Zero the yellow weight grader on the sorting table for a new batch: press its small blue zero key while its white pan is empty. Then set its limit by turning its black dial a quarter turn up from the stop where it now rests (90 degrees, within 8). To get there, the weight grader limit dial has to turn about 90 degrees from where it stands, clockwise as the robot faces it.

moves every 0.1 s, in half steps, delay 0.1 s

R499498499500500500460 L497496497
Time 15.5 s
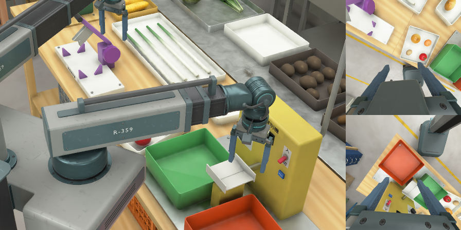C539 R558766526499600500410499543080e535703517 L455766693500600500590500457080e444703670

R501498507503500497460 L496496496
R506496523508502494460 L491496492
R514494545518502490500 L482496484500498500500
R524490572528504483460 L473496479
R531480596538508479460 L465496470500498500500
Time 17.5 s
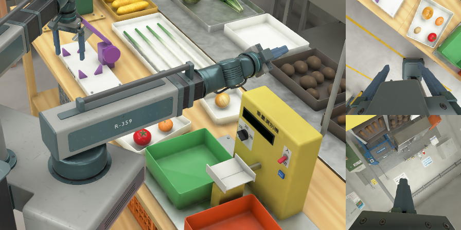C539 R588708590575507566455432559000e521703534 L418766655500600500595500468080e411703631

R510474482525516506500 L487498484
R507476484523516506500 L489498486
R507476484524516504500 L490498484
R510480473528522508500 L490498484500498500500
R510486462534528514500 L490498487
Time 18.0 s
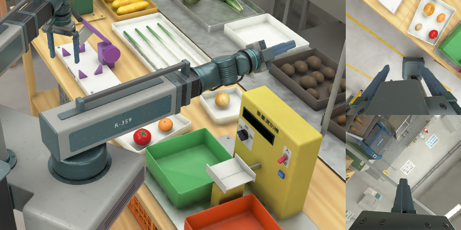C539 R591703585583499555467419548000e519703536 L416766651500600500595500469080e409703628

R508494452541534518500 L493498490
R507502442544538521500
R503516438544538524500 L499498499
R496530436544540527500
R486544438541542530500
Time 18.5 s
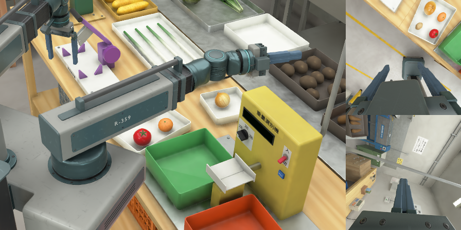C539 R593706569598504520501401514000e513703540 L415766650500600500595500469080e408703626

R477556438537542531500
R469562443531538531500
R465562451527534530500
R466552463520526525500
R475536477511518517500
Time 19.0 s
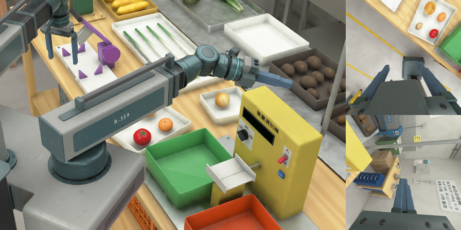C539 R585722556595529492527405482000e508703543 L415766650500600500595500469080e408703626

R484520487507510510500
hold
hold
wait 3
R499496496 L497498497
hold
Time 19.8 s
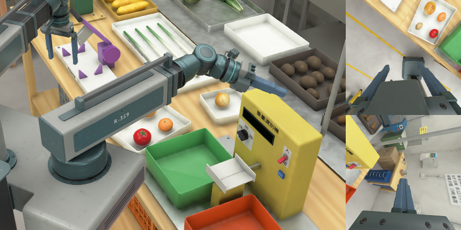C539 R583724555594533489530407478000e508703544 L415766650500600500595500469080e408703626

hold
hold
R499500499 L500500497
R499504499 L500504497
R499512499e500514503 L499512499e500514500
R499520499e500522503 L499520499e500522500
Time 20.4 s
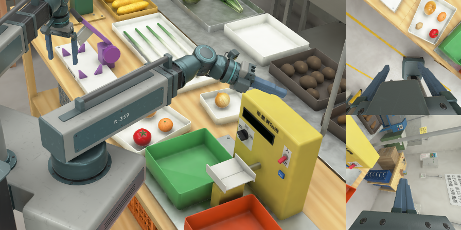C539 R583725554594533489530407478000e507705543 L415767650500600500595500469080e408705626

R499526499e500530503 L499526499e500530500
R497532497e500536503 L499534499e500536500
R499540496e501540501 L499540499e500540500
R500548497e503544503 L499548499e500544500
R499552499e503544503 L499552499e500544500
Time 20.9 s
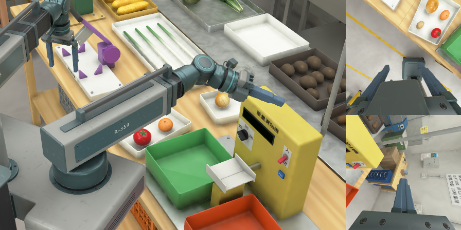C539 R583734554594533489530407478000e507713543 L415775650500600500595500469080e407713626

R499552499499502499500e503544503 L499554499e500544500
R499548499e503544503 L497554497e500544500
R499548499e500544500 L500556497e500544500
R497546497e500542497 L500554497e501542501
R497546497e500544497 L499554499e501544501
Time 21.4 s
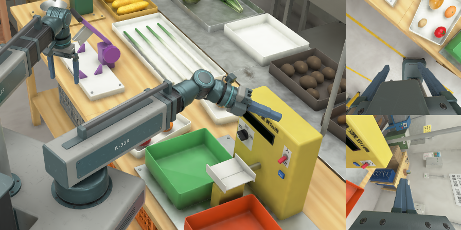C539 R583748554593535488532408478000e508728544 L415789650500600500595500469080e408728626

R499546499e500544497 L499554499e500544500
R499546499e501544499 L499554499e500544500
R500546497e501542499 L499552499e500542500
R500546497e501544499 L499554499e500544500
R499546499e501544499 L499554499e500544500
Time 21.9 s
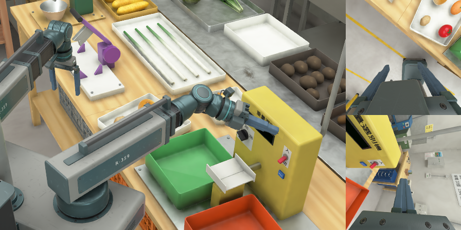C539 R583761554593535488532408478000e508740544 L415802650500600500595500469080e407740626

R499546499e499542499 L499554499e500542500
R499548499e499544499 L499554499e500544500
R499548499e500544497 L500556497e500544500
R499546499e500544497 L500556497e500544500
R499546499e500544497 L499554499e500544500
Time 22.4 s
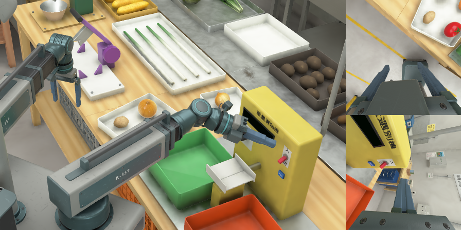C539 R583773554593535488532408478000e508753544 L415814650500600500595500469080e407753626

R499546499e500544497 L499554499e501544501
R499546499e499544499 L499554499e501544501
R499548499e500544497 L499556499e501544501
R497546497e500544497 L499554499e501544501
R497546497e500544497 L499554499e501544501
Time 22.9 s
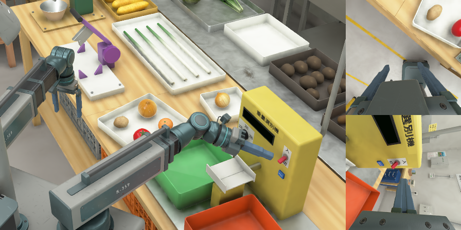C539 R583786554593535488532408478000e508765544 L415827650500600500595500469080e407765626

R499546499e500544497 L499554499e501544501
R500546500e501544499 L499554499e501544501
R499546499e501544499 L499554499e501544501
R499546499e500544497 L499552499e501544501
R499544499e500542497 L499552499e501542501
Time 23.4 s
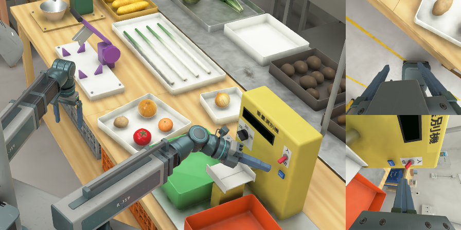C539 R583798554593535488531408478000e508778544 L415839650500600500595500469080e407778626

R500542497e500542497 L501548499e501542501
R500536497e497542497 L501542499e501542501
R499528499e499536499 L499534499e500536500
R497518500e499522499 L499520499e500522500
R499510499e499512499 L499508499e500512500
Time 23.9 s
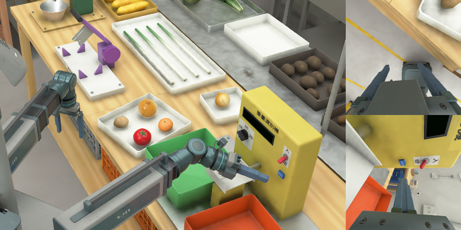C539 R583808554594533488530407478000e508787544 L415850650500600500595500469080e407787626

L499502499
hold
hold
R507502504499498501500
R516506513499498504500
R530508521499500504500
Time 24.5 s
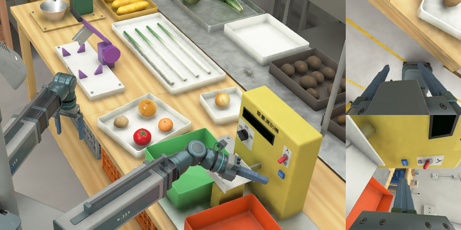C539 R584810555593534488531407479000e508788544 L415851650500600500595500469080e407788626

R540508528497500506500
R538506527
R531502520499500501500
R523500511
R518498507
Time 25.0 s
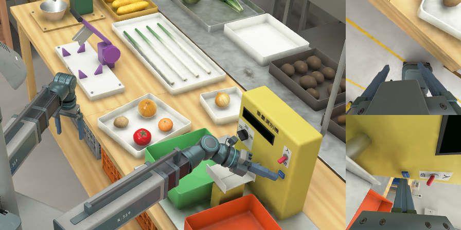C539 R594812562592537488535408481000e519788552 L415851650500600500595500469080e407788626

R514498506500500500500
R514498506
R511498506
R511498506
hold
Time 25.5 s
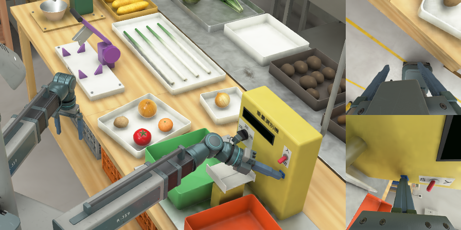C539 R596812563592538487535408481000e521788554 L414851650500600500595500469080e407788626

hold
R500498500
R486496494500496497500
R459486496500494494500
R435474503499492487532
R425458521500488480500
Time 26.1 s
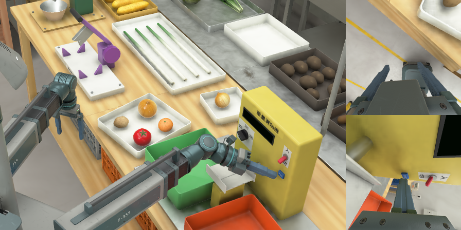C539 R588810563594533490531407482000e512788551 L415851650500600500595500469080e408788626

R427452540500486477500
R429464560503484483500
R434480572506482492500
R436490578507480496500
R439496581507482499500
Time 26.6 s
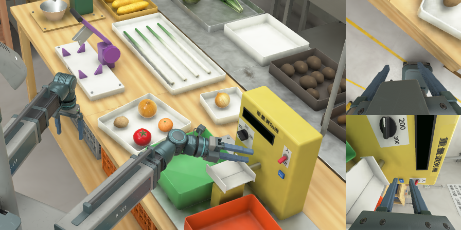C539 R569802580597522506522404483032e495788554 L415851650500600500595500469080e407788626

R445508584506482506500
R455520585506484511500
R483530576504490516500
R510532569501494516500
R531520551500500511500
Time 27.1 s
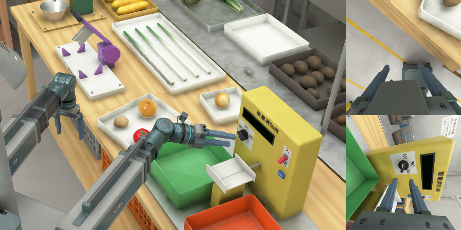C539 R561808602593531518534408482032e492788568 L415851650500600500595500469080e407788626

R540506528501504504500
R535500515
R523498508500502500500
R511496503
hold
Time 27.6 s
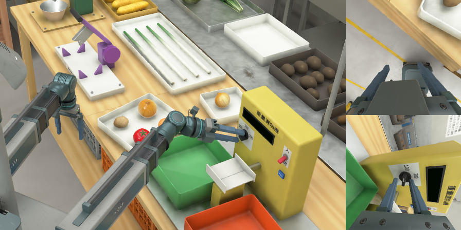C539 R569809607593533516535408481032e499788575 L415851650500600500595500469080e407788626

hold
hold
R503498497500500500488
R506498497500500500468
hold
hold
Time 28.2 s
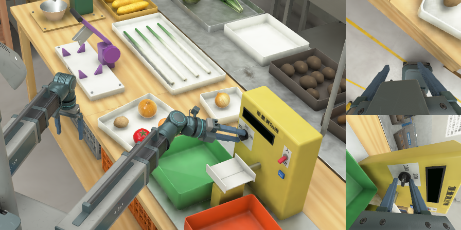C539 R569809607593533516535408481031e499788575 L414851650500600500595500469080e407788626

hold
hold
hold
R503498500500500500500
R503498500506500500500
R503498500513502501500
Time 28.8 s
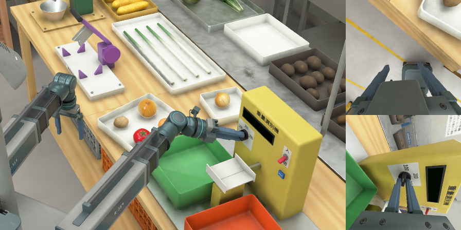C539 R569809607593533516535409480013e499788575 L415851650500600500595500469080e407788626

R503498500523502503500
R503498500531504506500
R503498500535504507500
R503498500535504507500
R503496500534504508500
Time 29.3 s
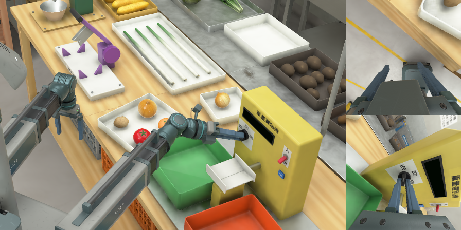C539 R569809607592533521539420454011e499789572 L415851650500600500595500469080e407789626

R503496500534504508500
R503496500534504508500
R504496499535502510500
R504496499535502510500
R504496499534504508500
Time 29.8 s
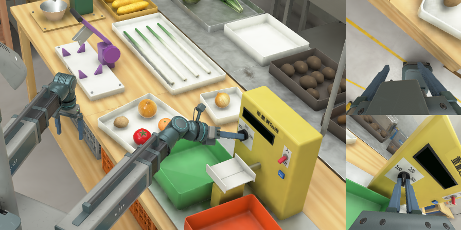C539 R569809607590533528543443430010e500789568 L415851650500600500595500469080e407789626

R504496499535504510500
R504494499535504510500
R504494499535506510500
R504494499534506511500
R506494497535508513500
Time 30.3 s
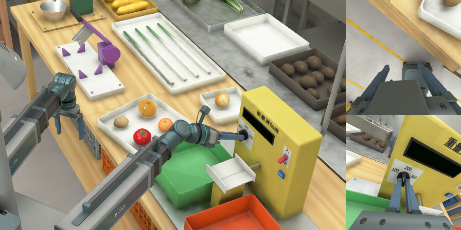C539 R569809607588533535545469416010e501788565 L415851650500600500595500469080e407788626

R506494497535508513500
R506494497535510513500
R504494496534510514500
R504494496534510514500
R504494496533510515500
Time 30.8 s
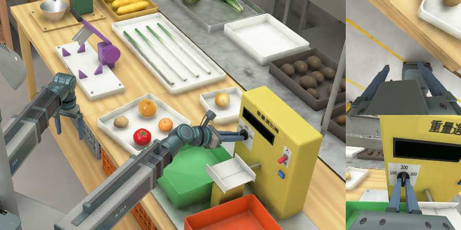C539 R569809607584533542544503410010e502789561 L415851650500600500595500469080e407789626

R504494496533510515500
R504494496531510514500
R506494494524510513500
R506494494517510508500
R506494494510508504500
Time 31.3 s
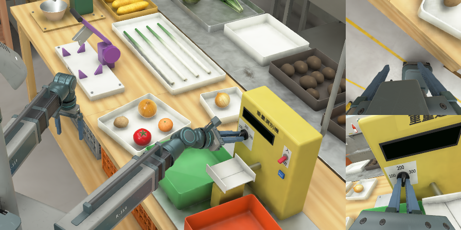C539 R568809608582533548538532413011e503789558 L415852650500600500595500469080e407789626

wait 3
R506494494499504499515
hold
R506494494500506500500
hold
hold
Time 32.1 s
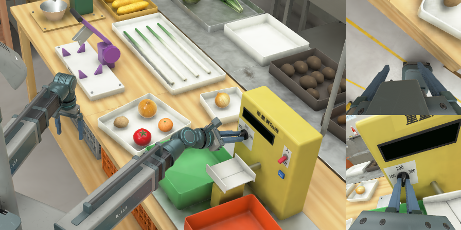C539 R568809608582533548537534414012e503789557 L415851650500600500595500469080e407789626

hold
R493498496500504500514
R483496489500506500500
R465496482499512499500
R445496476499518499500
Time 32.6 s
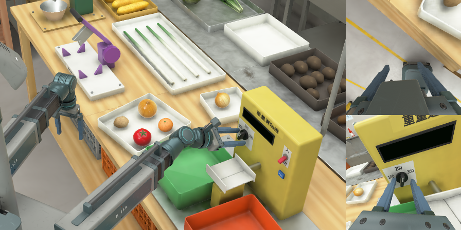C539 R567809606584532543532534412040e499789558 L415851650500600500595500469080e407789626

R432494475499522499500
R428494476499524499500
R438496480499520499500
R456496485499514499500
R476496487500508500500
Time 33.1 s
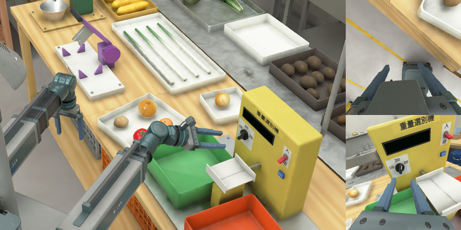C539 R551809600591532527517532407040e484789561 L415851650500600500595500469080e407789626

R492498494500504500500
R499498499
hold
hold
hold
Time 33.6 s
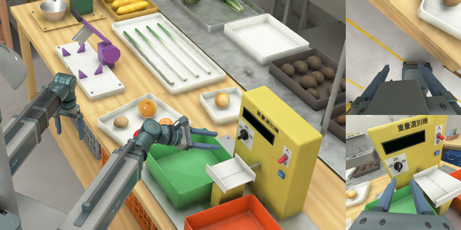C539 R548808599592531523513532406040e481789561 L415851650500600500595500469080e407789626

hold
hold
hold
hold
hold
